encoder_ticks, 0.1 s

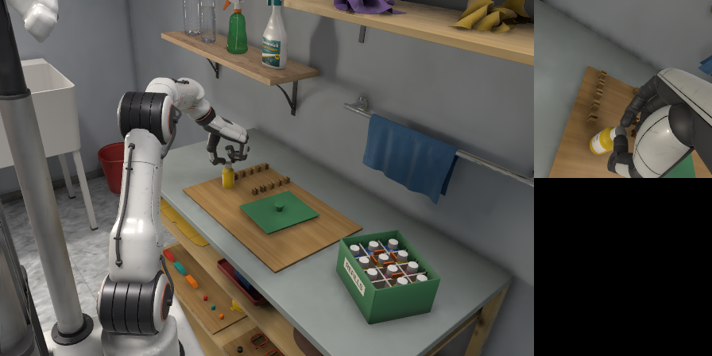R joints -60 27 81 -59 72 62, 498 524 96, 0 0 -100, 99 -11 0, 5, tips 25 46 154, 26 84 156, 9 61 103, -14 57 92, -30 55 82. Torso joints 343. Base. Camera -40 -658 787, 44 75 -50, 88 -48 4
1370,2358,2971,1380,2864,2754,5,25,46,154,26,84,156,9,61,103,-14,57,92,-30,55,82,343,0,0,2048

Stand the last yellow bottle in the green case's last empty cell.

1370,2357,2968,1380,2866,2751,0,26,62,148,29,69,148,9,61,98,-14,57,88,-29,56,78,343,0,0,2048
